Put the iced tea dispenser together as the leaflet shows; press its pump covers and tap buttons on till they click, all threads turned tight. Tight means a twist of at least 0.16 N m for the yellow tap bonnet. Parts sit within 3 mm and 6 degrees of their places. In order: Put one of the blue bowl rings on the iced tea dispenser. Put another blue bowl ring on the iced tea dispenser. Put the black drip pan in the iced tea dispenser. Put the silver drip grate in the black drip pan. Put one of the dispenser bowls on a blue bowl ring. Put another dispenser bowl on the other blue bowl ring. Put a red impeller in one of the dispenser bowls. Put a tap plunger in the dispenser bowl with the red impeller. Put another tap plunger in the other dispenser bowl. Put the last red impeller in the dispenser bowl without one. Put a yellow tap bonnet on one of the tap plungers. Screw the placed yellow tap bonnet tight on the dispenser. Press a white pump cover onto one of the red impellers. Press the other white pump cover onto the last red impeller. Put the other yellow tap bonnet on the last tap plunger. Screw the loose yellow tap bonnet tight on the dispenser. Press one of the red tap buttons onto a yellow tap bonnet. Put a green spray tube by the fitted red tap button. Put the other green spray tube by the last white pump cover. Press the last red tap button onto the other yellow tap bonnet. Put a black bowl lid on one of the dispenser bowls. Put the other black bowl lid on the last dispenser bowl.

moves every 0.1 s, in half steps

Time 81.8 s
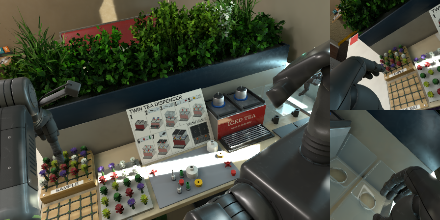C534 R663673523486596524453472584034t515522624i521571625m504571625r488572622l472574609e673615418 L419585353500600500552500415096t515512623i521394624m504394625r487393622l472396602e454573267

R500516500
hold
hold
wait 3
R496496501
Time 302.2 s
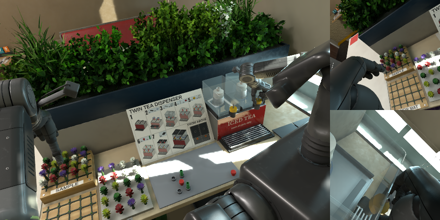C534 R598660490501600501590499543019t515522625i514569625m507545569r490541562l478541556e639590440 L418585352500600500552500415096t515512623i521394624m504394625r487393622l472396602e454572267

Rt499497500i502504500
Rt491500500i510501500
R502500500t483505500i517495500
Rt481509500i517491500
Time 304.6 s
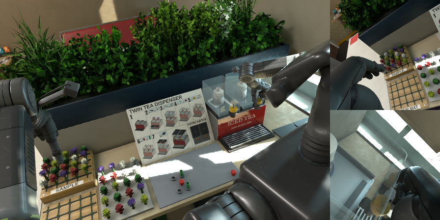C534 R598660491501600501591499543019t503523624i528570626m507545569r490541562l478541556e639590440 L418585352500600500552500415096t515512623i521394624m504394625r487393622l472396602e454572267

Rt496511500i505490499
Rt507515499i496486497
Rt513517498i491483495
Rt515511500i491485496
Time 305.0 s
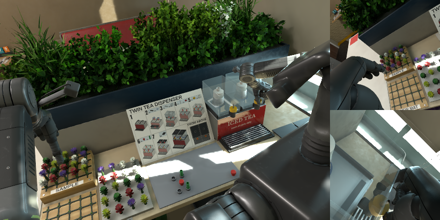C534 R599660490501600501591499542005t498533624i533562625m507545569r490541562l478541556e639591440 L418585352500600500552500415096t515512623i521394624m504394625r487393622l472396602e454572267

Rt515510499i491486495
Rt516510499i491486495
Rt516511497i491486494
Rt517513496i491486494
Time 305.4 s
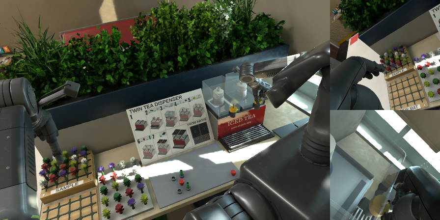C534 R599660491501600501591499542009t502529625i529564626m507545569r490541562l478541556e639590440 L418585352500600500552500415096t515512623i521394624m504394625r487393622l472396602e454572267

Rt517515495i491485493
Rt517516495i492484494
Rt515518494i494483494
Rt513520494
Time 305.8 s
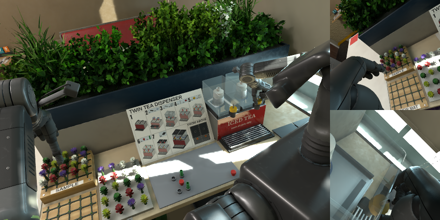C534 R599660490501600501591499542015t510525625i519567625m507545569r490541562l478541556e639591440 L418585352500600500552500415096t515512623i521394624m504394625r487393622l472396602e454572267

Rt507500500i497502500
Rt505497500i498505500
Rt504496499i499506500
Rt498498500i503503500
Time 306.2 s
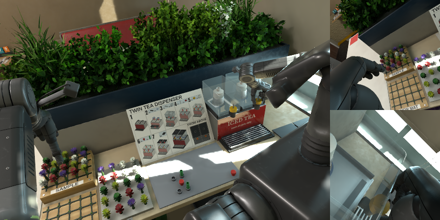C534 R598660490501600501590499543021t516522625i515571625m507545569r490541562l478541556e639590440 L418585352500600500552500415096t515512623i521394624m504394625r487393622l472396602e454572267

Rt488501500i511500500
Rt481506500i517495500
Rt482509500i516492500
Rt491510500i508490500
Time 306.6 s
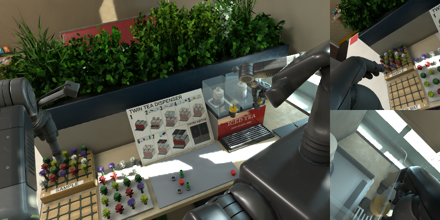C534 R598660491501600501591499542017t499525625i531569626m507545569r490541562l478541556e639590440 L418585352500600500552500415096t515512623i521394624m504394625r487393622l472396602e454572267

R500500500t504513499i499487498
Rt512517498i492483495
Rt514516497i491483494
Rt515510499i491486495
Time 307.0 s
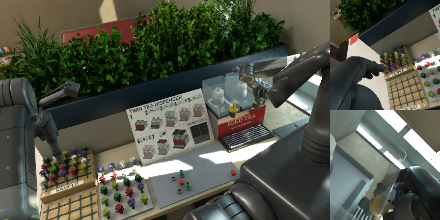C534 R599660491501600501591499542004t498533624i532562625m507545569r490541562l478541556e639591440 L418585352500600500552500415096t515512623i521394624m504394625r487393622l472396602e454572267

Rt516510499
Rt516510498i490486494
Rt517512497i491486494
Rt517513496i491485494
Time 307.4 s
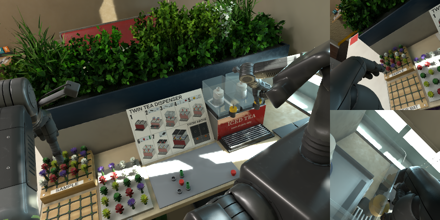C534 R599660490501600501591499542010t503529624i527565626m507545569r490541562l478541556e639591440 L418585352500600500552500415096t515512623i521394624m504394625r487393622l472396602e454572267

Rt516515495i492485494
Rt516517494
Rt514519494i496483494
Rt512520494
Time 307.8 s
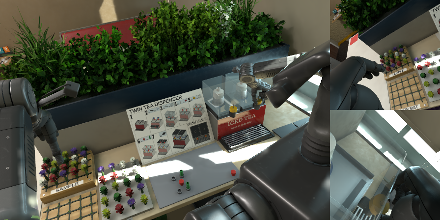C534 R598660490501600501591499542015t511525624i518567625m507545569r490541562l478541556e639591440 L418585352500600500552500415096t515512623i521394624m504394625r487393622l472396602e454572267

Rt506498500i497503500
R499498504t504495499i499506500
Rt501496499i501506500
Rt493499500i508502500
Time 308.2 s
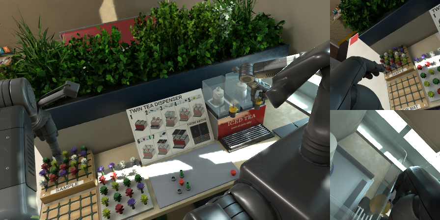C534 R598660491501600501590499543022t517521624i515572625m507545569r490541562l478541556e639591440 L418585352500600500552500415096t515512623i521394624m504394625r487393622l472396602e454572266

Rt484503500i515497500
Rt481508500i518492500
Rt487510500i512491500
Rt498512500i503489499
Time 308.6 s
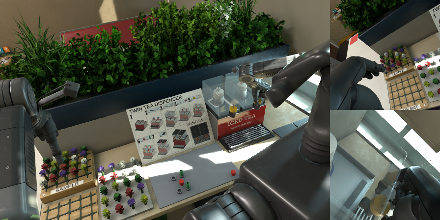C534 R598660490501600501591499542014t497526624i533566625m507545569r490541562l478541556e639591440 L418585352500600500552500415096t515512623i521394624m504394625r487393622l472396602e454572267

Rt509516500i494485497
Rt513517498i490482495
Rt515510499i491486495
hold
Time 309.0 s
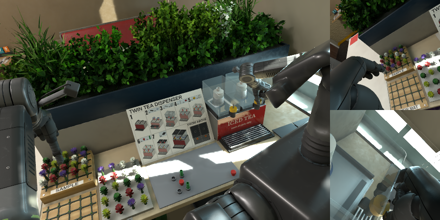C534 R598660491501600501591499542005t499533624i531562626m507545569r490541562l478541556e639591440 L418585352500600500552500415096t515512623i521394624m504394625r487393622l472396602e454572267

Rt516510498i491486494
Rt517512497i491486494
Rt517513496i491486494
Rt517515495i492485494
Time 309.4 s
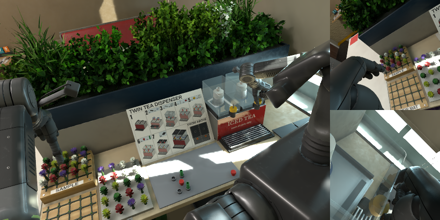C534 R599660490501600501591499542010t503529624i527565626m507545569r490541562l478541556e639591440 L418585352500600500552500415096t515512623i521394624m504394625r487393622l472396602e454572267

Ri493484494
Rt516517494i494483494
Rt516518495
Rt511498500i496503500
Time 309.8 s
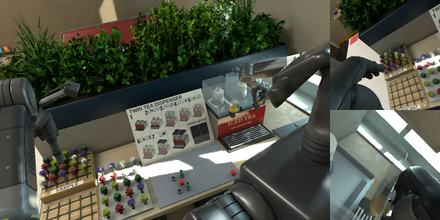C534 R598660491501600501590499543015t506526624i517567625m507545569r490541562l478541556e639591440 L418585352500600500552500415096t515512623i521394624m504394625r487393622l472396602e454572267

Rt511496500i498506500
Rt509495500i498506500
Rt499498500i504503500
Rt488502500i513499500
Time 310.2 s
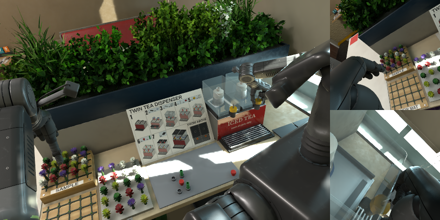C534 R598660491501600501590499543023t515520624i515573625m507545569r490541562l478541556e639591440 L418585352500600500552500415096t515512623i521394624m504394625r487393622l472396602e454572267

Rt482507500i518494500
R502500500t483509500i515492500
Rt493511500i506490499
Rt505514500i497486498
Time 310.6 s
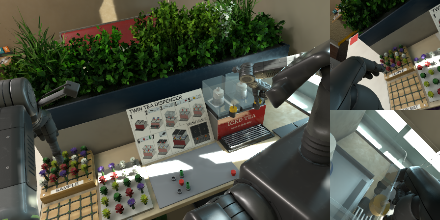C534 R598660490501600501591499542011t496528624i533565625m507545569r490541562l478541556e639591440 L418585352500600500552500415096t515512623i521394624m504394625r487393622l472396602e454572267

Rt513517498i491483495
Rt516511500
Rt516510499
Ri492486495
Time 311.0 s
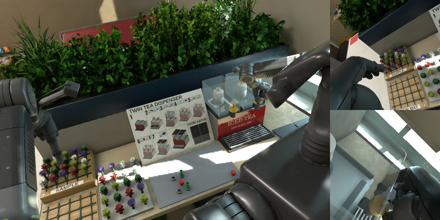C534 R599660490501600501591499542006t500532624i531562626m507545569r490541562l478541556e639591440 L418585352500600500552500415096t515512623i521394624m504394625r487393622l472396602e454572267

Rt516511497i491486494
Rt517511497i490486494
Rt519512496i491486494
Rt520513496i491485494
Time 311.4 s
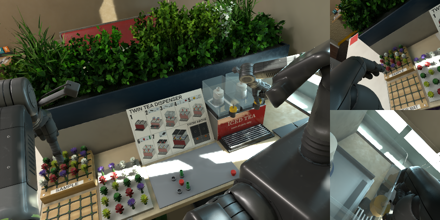C534 R598660491501600501590498543009t500531622i524565625m507545569r490541562l478541556e639591440 L418585353500600500552500415096t515512623i521394624m504394625r487393622l472396602e454572267

Rt521514496i493485494
hold
Rt515514497i498485495
Rt513506499i498492498
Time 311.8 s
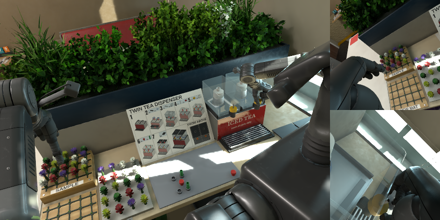C534 R599661490501600501590499543010t504529623i517565625m507545569r490541562l478541556e639591440 L418585352500600500552500415096t515512623i521394624m504394625r487393622l472396602e454572267

Rt513495501i497504500
Rt514491501i498508500
Rt513492501
Rt505497500i500504500
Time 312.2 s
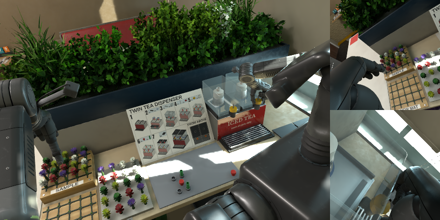C534 R598660491501600501590499543023t517521624i514573625m507545569r490541562l478541556e639591440 L418585352500600500552500415096t515512623i521394624m504394625r487393622l472396602e454572266

Ri501501500
Rt498499500
Rt500501500i499500500
Rt499500501i500501501m500499504r500500502l500500501
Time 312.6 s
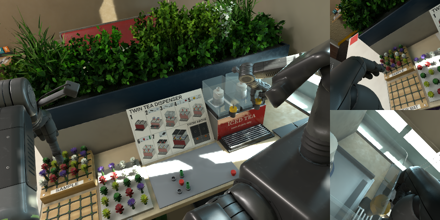C534 R598660491501600501591499542023t516520624i515573625m507545569r490541562l478541556e639591440 L418585352500600500552500415096t515512623i521394624m504394625r487393622l472396602e454572267

Rm500499505r500499503l501498503
Ri501500500r500499503l501498504
Rt499505500i500494500
R500498502500500498500
